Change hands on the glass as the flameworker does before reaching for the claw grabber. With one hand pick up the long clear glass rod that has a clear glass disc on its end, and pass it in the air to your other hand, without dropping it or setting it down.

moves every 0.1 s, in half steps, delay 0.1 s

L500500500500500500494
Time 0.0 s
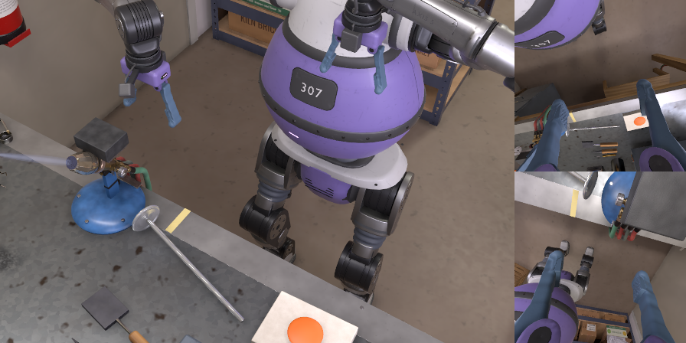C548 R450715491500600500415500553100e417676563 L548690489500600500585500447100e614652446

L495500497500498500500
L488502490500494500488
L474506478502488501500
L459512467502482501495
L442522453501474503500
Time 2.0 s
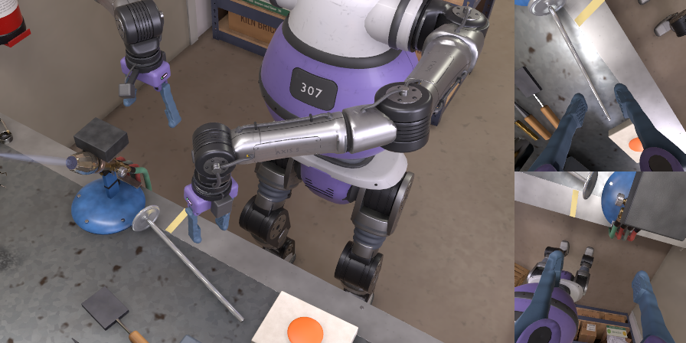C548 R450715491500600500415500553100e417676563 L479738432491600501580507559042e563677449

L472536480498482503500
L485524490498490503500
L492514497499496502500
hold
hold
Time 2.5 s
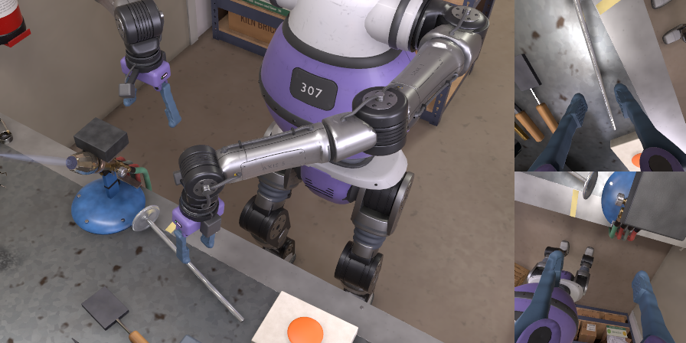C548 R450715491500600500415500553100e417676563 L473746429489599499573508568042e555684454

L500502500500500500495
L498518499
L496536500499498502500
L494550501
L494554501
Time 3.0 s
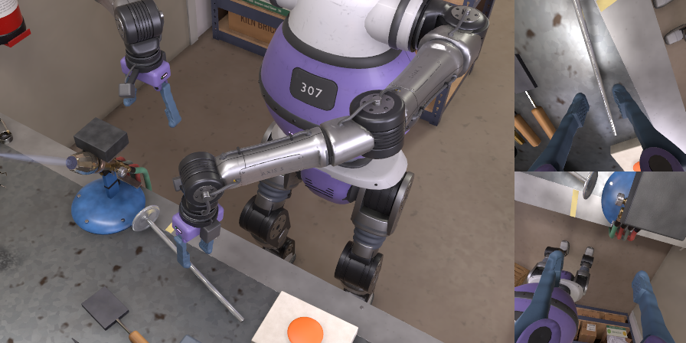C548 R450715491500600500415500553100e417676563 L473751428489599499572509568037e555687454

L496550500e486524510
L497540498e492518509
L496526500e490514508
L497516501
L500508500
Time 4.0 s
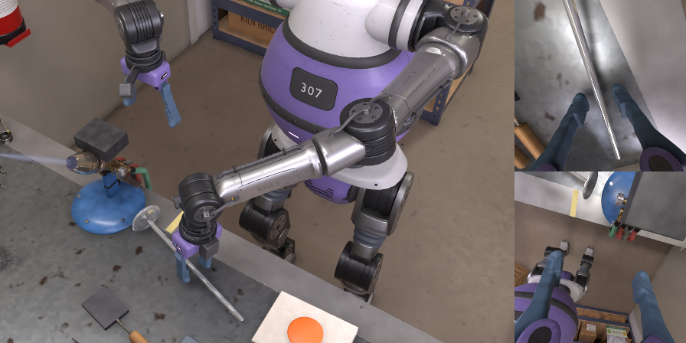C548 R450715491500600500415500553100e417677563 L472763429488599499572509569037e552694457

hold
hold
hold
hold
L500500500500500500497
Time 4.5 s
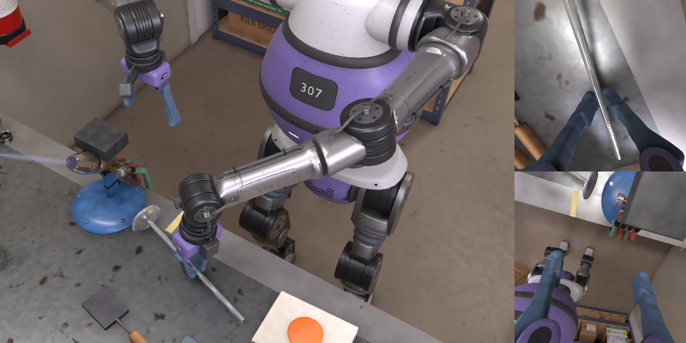C548 R450715491500600500415500553100e417677563 L472763428488599500572509569009e552694457

hold
hold
hold
hold
R506500494493508496490 L500492500
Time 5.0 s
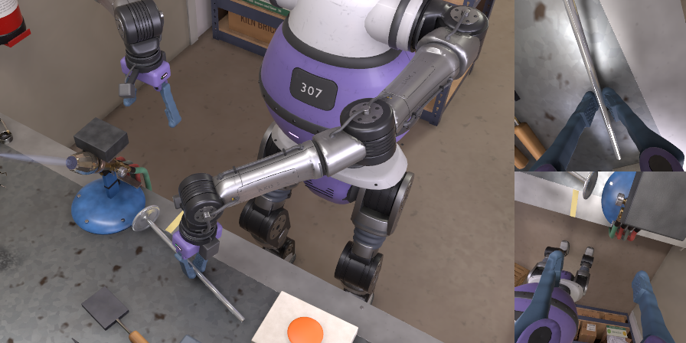C548 R450715491500600500415500553100e417677563 L472763428488599500572509569008e552694457

R513500487487520491481 L500482500
R521498478476536485500 L502466504500498500500
R529496469468550480483 L508450510501496498500
R533496464463556476500 L515438514504490498500
R534494462461558475490 L520432520504486498500
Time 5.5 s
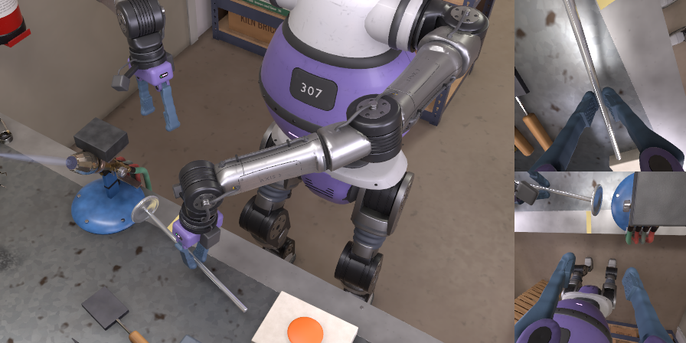C548 R455715485509597478437523574071e415679567 L473754430489599499571508570009e554689455

R535494463461558475500 L526432526504486498500e536450478
R535494463460558474490 L530436531507484497500e533448481
R531496463460558474500 L533440533507484497500e535456482
R528496463462558474490 L533442533505486496500
R525498464464554475500 L533450530505486496500
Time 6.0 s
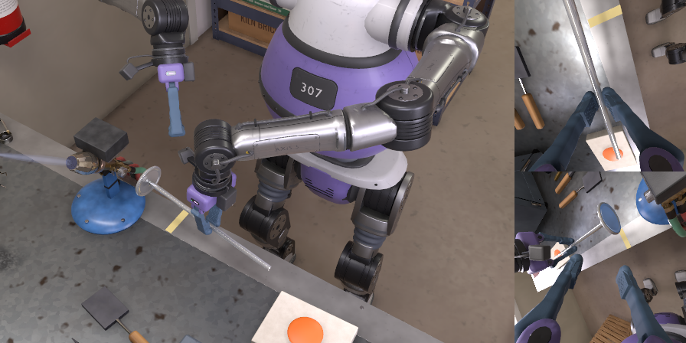C548 R464714475507579439492562578047e414685572 L481736438491600502560504580009e564677449

R519502467466548478500 L529460528505488496500
R511504476476536485500 L520474520504492498500
R502504485485522490500 L511484512503496499500
R501502491493510496500
R499502497498504499500 L501498503
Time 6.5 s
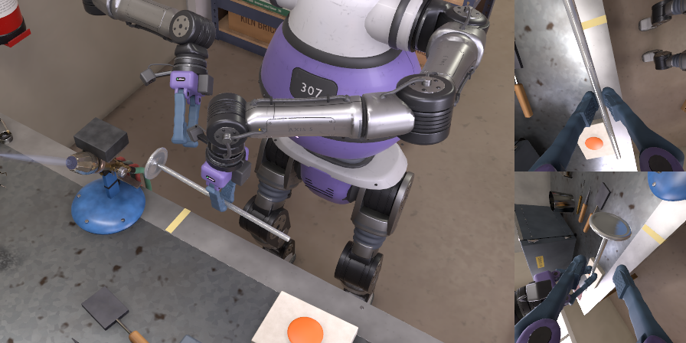C548 R468714468494563422527576559041e415691568 L487728443493600504553500585009e570671447

hold
L500498500
hold
hold
R497512486 L500500500
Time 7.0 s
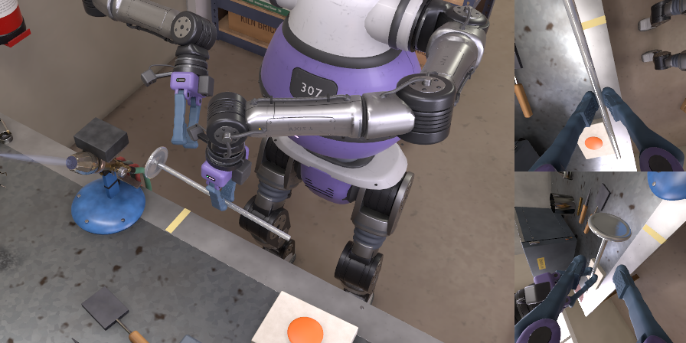C548 R468714468494562422527576559041e415692567 L487728444493600504553500585009e570671447

R497524472
R497534460498500499500
R496536457
R496534462e510512478
R498526470
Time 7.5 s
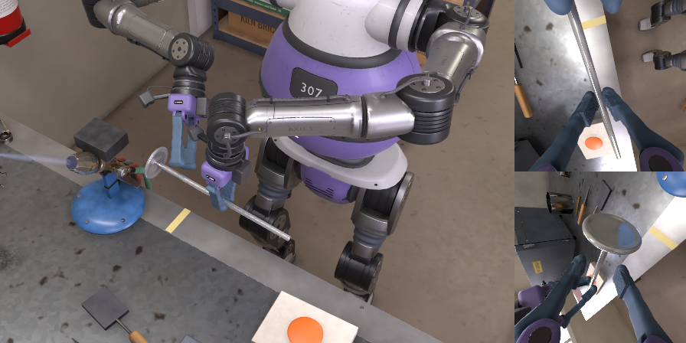C548 R467722459494562422528576558041e417696562 L487728444493600504553500585009e570671447

R499518480
R499510487501500498500
hold
hold
hold
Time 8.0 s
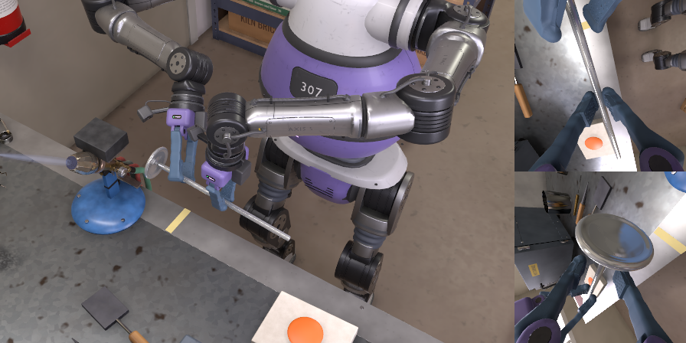C548 R467725455494562422528576559041e418697559 L487728444493600504553500585009e570670447

R500500500500500500465
hold
hold
hold
hold
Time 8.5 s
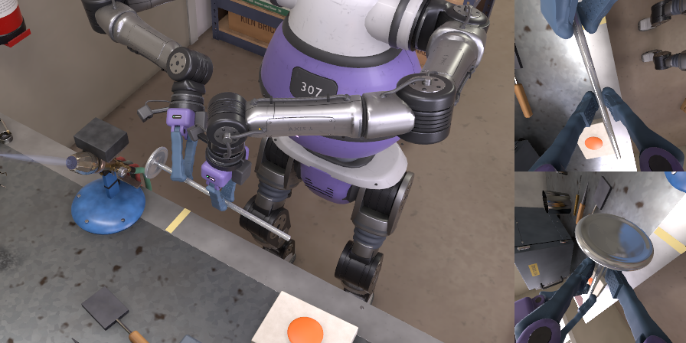C548 R467725455494562422528576559009e418697559 L487728444493600504553500585009e570670447

hold
hold
R500500500499500502497
hold
hold
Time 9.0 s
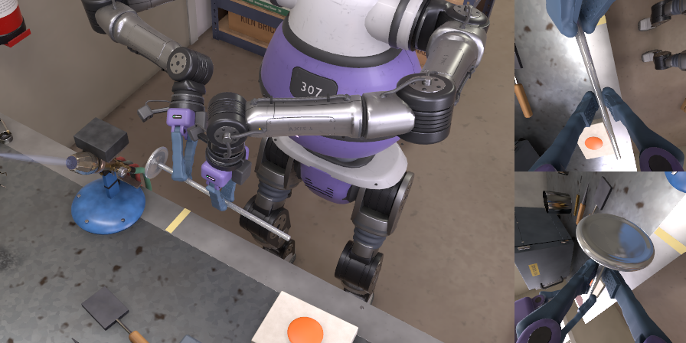C548 R467725455494562422528576558008e418697559 L487728444493600504553500585009e570670447

hold
hold
L500500500500500500532
hold
hold
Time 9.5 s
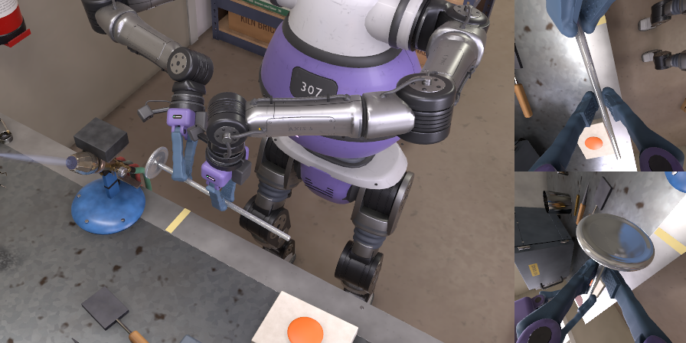C548 R467725455494562422528576558008e418697559 L487728444493600504553500585010e570670447

hold
hold
hold
L503490499500500500515
L506472499
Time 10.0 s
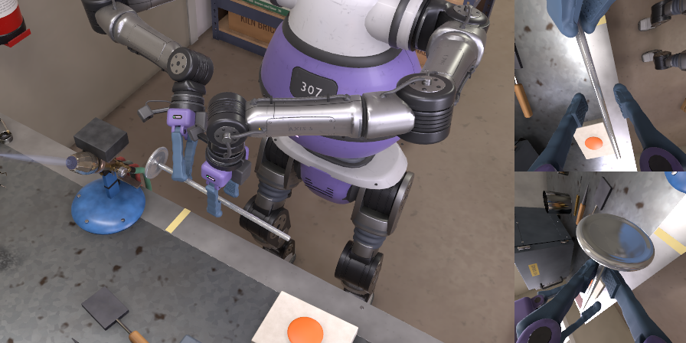C548 R467726455494562422528576558008e418697559 L487728444493600504553500585045e570670447

L517446496500500500516
L532420494
L549410493502500501531
L565416492e561456494
L565434492
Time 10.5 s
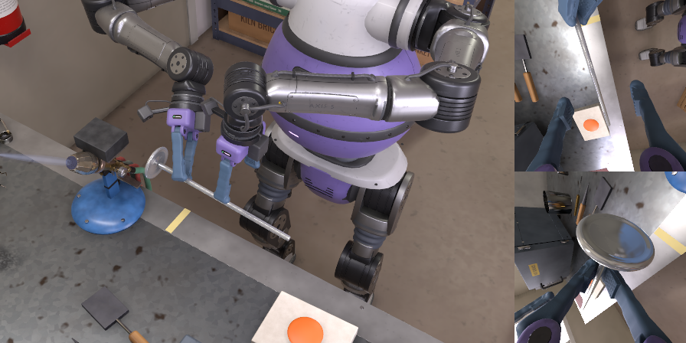C548 R467725455494562422528576558008e418697559 L495709442492600504553500585096e578663445

L552456493
L531476496
L513492499
hold
hold
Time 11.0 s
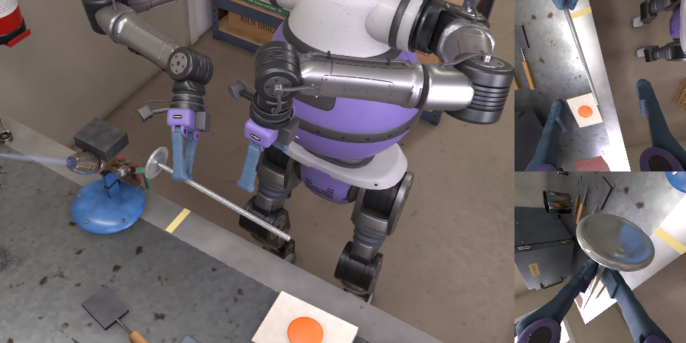C548 R467725455494562422528576558008e418697559 L505700441492600504553500585100e588658444

hold
hold
hold
hold
hold
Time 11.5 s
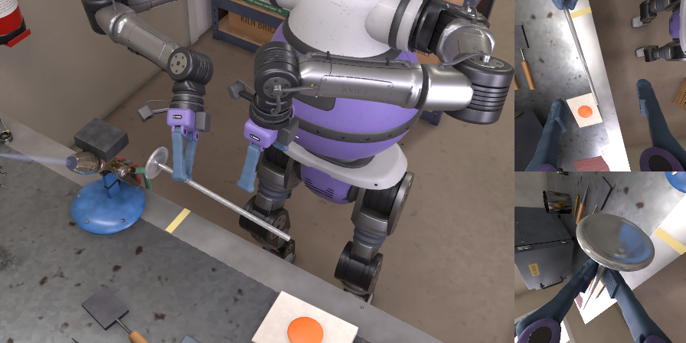C548 R467725455494562422528576558008e418698559 L505701441493600505553500585100e588658444

hold
hold
hold
hold
hold
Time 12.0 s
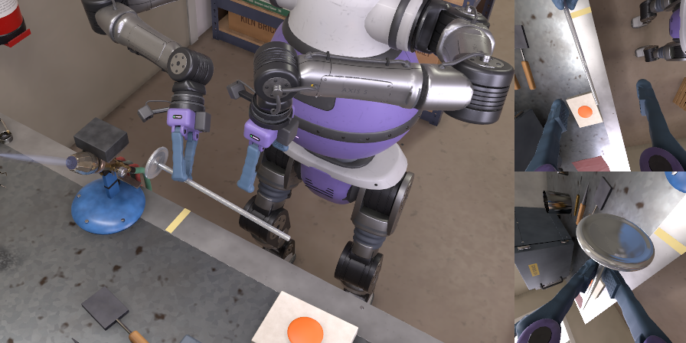C548 R467725455494562422528576558008e418698559 L505701441493600505553500585100e588658444

hold
hold
hold
hold
hold
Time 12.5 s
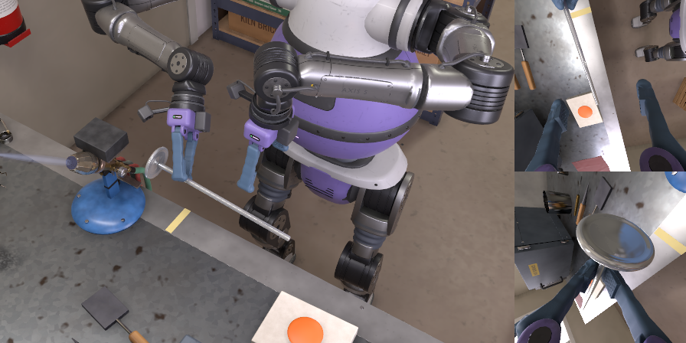C548 R467725455494562422528576558008e418698559 L505701441493600505553500585100e588658444

done
